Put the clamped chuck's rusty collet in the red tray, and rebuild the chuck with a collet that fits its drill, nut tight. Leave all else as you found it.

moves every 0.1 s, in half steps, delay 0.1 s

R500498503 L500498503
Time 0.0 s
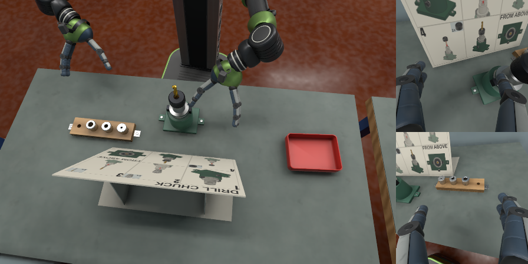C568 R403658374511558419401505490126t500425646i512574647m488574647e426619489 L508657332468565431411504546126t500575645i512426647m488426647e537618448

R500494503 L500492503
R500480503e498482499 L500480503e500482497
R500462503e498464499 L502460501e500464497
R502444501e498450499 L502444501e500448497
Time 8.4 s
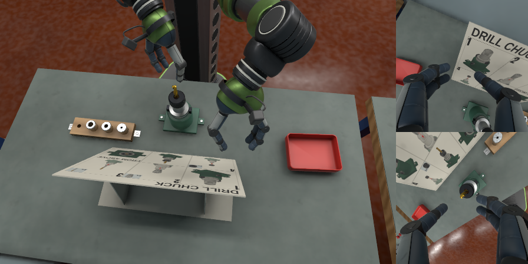C568 R479624344509597479432521570053t500464645i512534647m488534647e430597445 L519622294503586450401495484045t500532645i512470647m488470647e514603405

R507538485542518521500
R507540488541518522500
R506544492538518523500
R504560495529512518500
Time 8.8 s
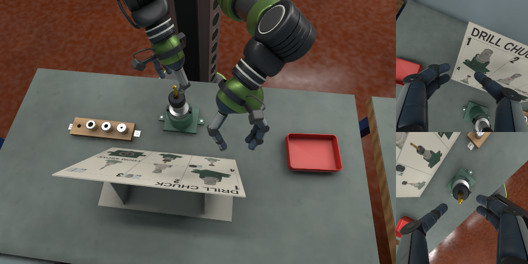C568 R480630341496600503439495579053t500464645i512534647m488534647e437589431 L519622295503586450401495484045t500532645i512470647m488470647e514603405

R500580500517508511500
R500590503
R499586504502502501500
R499566504
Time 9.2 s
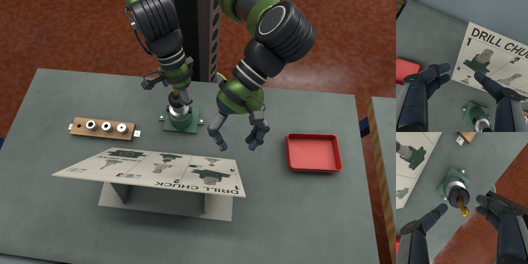C568 R481643340488598517444479580053t500464645i512534647m488534647e441582424 L519622294503586450401495484045t500532645i512470647m488470647e514603405

R498544503
R499522502
hold
hold
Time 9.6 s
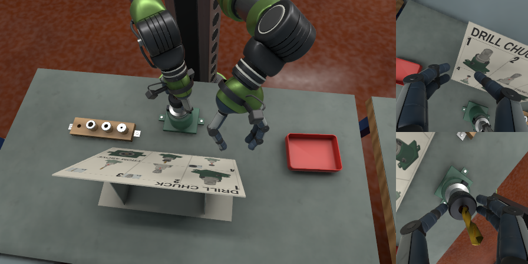C568 R481652341488598518445479581053t500464645i512534647m488534647e441582423 L519622295503586450401495484045t500532645i512470647m488470647e514603405

R499498504
hold
hold
Rt500505500i500494499m500494499
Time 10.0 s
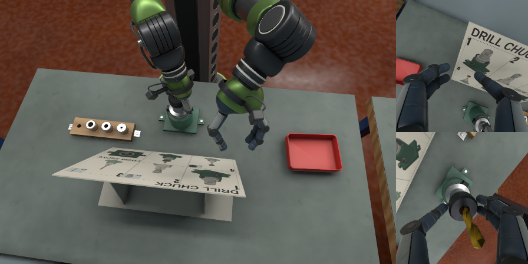C568 R481652341488598517445479581053t500464645i512534647m488534647e441582423 L519622295503586450401495484045t500532645i512470647m488470647e514603405

hold
Rt500505500
Rt500499500i500500501m500495500
Rt500511498i500492499m500493499
Rt500522493i500483496m500484496
Rt500531488i500476492m500478493
Rm500478493
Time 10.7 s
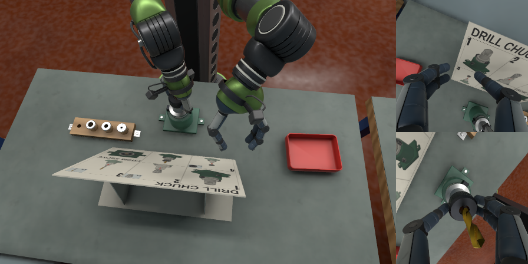C568 R481652341488598517445479581042t500469645i512530647m488528646e441582423 L519622295503586450401495484045t500532645i512470647m488470647e514603405

R499498504500476500500t500529489i500475492m500477493
R499498507500434500500
R499496507500394500500
R499496507500372500500
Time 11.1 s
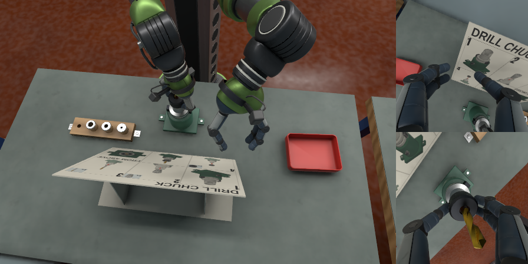C568 R481652341485598515430479568041t500470644i512530647m488528646e441582423 L519622295503586450401495484045t500532645i512470647m488470647e514603405

R499496507500362500500
R499496507500360500500
R499496507501360498500
R498496506501360498500
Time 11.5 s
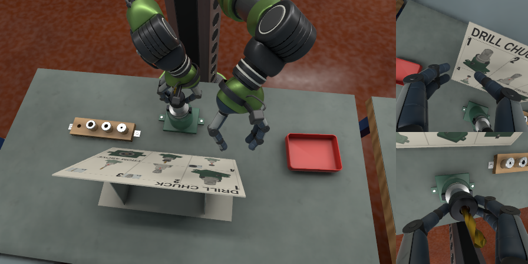C568 R481652341478598500402478500041t500470644i512530647m488528646e441580420 L519622295503586450401495484045t500532645i512470647m488470647e514603405

R498496506501360498500
R498496506500360500500 L500498503
R498496506500360500500
R498496503502360501500
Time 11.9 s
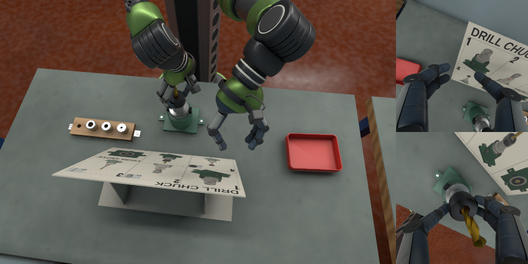C568 R480652341486598484432479430041t500470644i512530647m488528646e442575416 L519622295503586450401495484045t500532645i512470647m488470647e514603405

R498496503502360501500
R498496503502360501500
R498496503502362501500
R499496502502362501500
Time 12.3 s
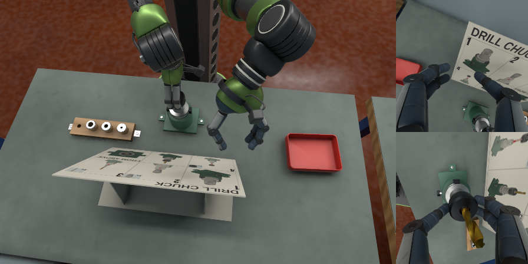C568 R480652341501598479502479402041t500470644i512529647m488528646e445570412 L519622295503586450401495484045t500532645i512470647m488470647e514603405

R499496502499360502500
R499496502499360502500
R499496502499360502500
R500496500499360502500
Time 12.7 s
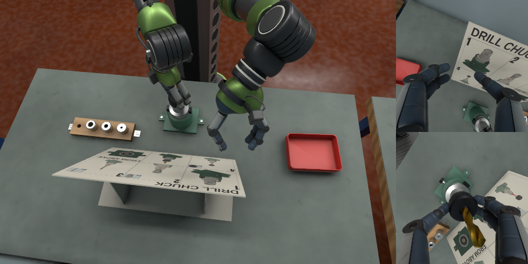C568 R480652341516598486571479432041t500470644i512529647m488528646e447569412 L519622295503586450401495484045t500532645i512470647m488470647e514603405

R502496501499358502500
R502496501499358502500
R502496501499360502500
R503496502497360500500
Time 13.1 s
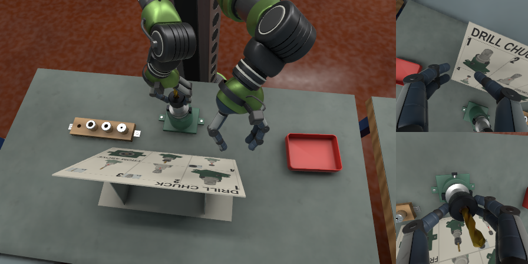C568 R480652340521598502598479503041t500470644i512529647m488528646e447572415 L519622294503586450401495484045t500532645i512470647m488470647e514603405

R503496502497360500500
R503496502498360499500
R503496502498360499500
R502496504498360499500
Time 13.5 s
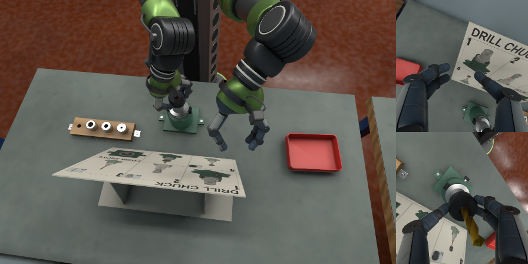C568 R480652340514598516566478572041t500470644i512529647m488528646e445577420 L519622294503586450401495484045t500532645i512470647m488470647e514603405

R502496504498360499500
R502494504498360499500
R502494504498384499500
R500496503497426498500
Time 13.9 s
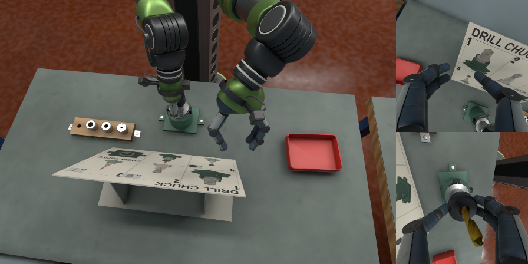C568 R481652340498598522495478597041t500469644i512529647m488528646e443581423 L519622295503586450401494484045t500532645i512470647m488470647e514603405

hold
R499496502498488499500
hold
hold
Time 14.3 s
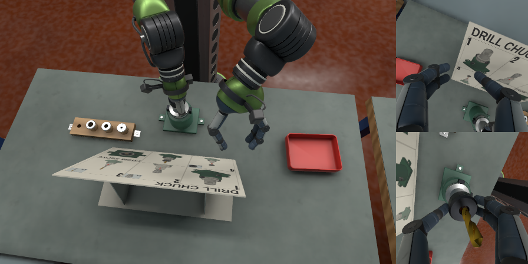C568 R481652340494598520473480594041t500470644i512529647m488528646e442582424 L519622295503586450401495484045t500532645i512470647m488470647e514603405

R498496503500502500500t500522494i500481495m500483495
R498494503500504500500t500508499i500493499m500494499
R498496503500506500500t500499500i500501500m500501500
R498496503500510500500t500498500i500502500m500502500
R496496502500518500500t500497500i500503500m500503500
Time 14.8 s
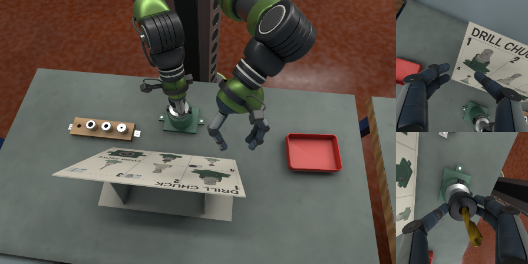C568 R481652340495598520474479594044t500468645i512530647m488529647e442582424 L519622295503586450401495484045t500532645i512470647m488470647e514603405

R496496502500532500500i500503500m500503500
R498498503500566500500t500498500
R496498505500602500500t500500499
R496498505500630500500t500500499i500502500m500502500
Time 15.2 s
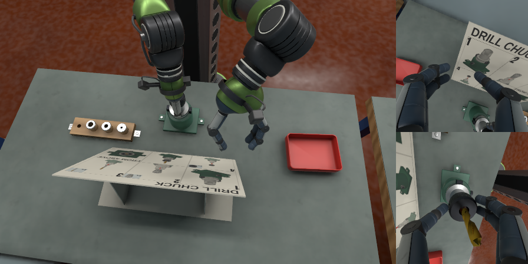C568 R480651340498598521492479597050t500465645i512533647m488532647e442582423 L519622295503586450401495484045t500532645i512470647m488470647e514603405

R495498503500640500500t500501500m500502500
R496498502499644502500t500500501
R496498505499644502500
R496498505499646502500
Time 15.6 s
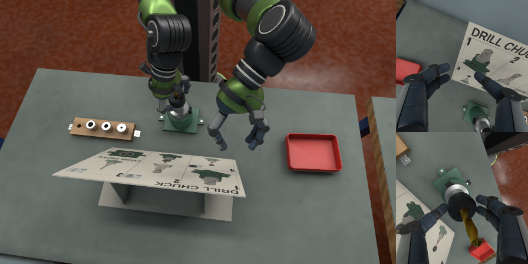C568 R480652341514598517561478576051t500465645i512534647m488534647e444579421 L519622295503586450401495484045t500532645i512470647m488470647e514603405

R497498508499646502500
R498496506502646501500
R497498508502644501500
R498496506502644501500
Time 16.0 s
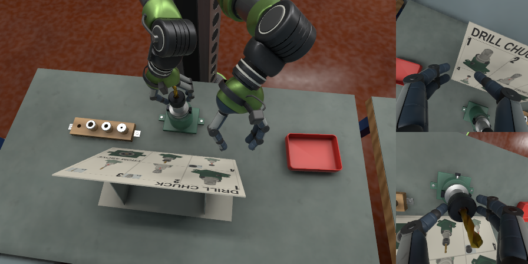C568 R480652341521598501597478506052t500465645i512534647m488534647e447574417 L519622295503586450401495484045t500532645i512470647m488470647e514603405

R499498507502644501500
R499496507502644501500
R499496507502644501500
R501498508502644501500
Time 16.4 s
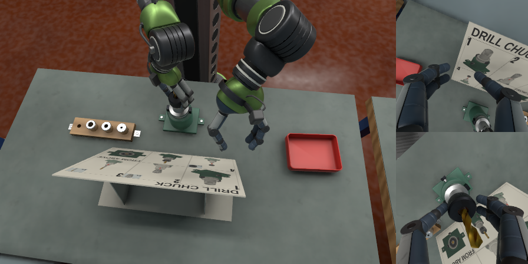C568 R480652341515598485570479432052t500465645i512534647m488534647e448569412 L519622295503586450401495484045t500532645i512470647m488470647e514603405

R502496507500644500500
R501498506501644498500
R502498504501646498500
R502498504501646498500t500499500m500501500
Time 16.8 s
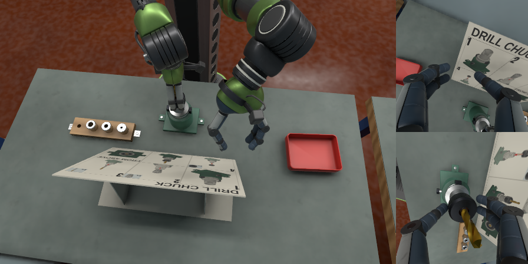C568 R481651341499598478498478402052t500465645i512534647m488534647e446569412 L519622295503586450401495484045t500532645i512470647m488470647e514603405

R502498504501644498500
R502498501501644498500
R502498501500644497500
R502498501498646499500
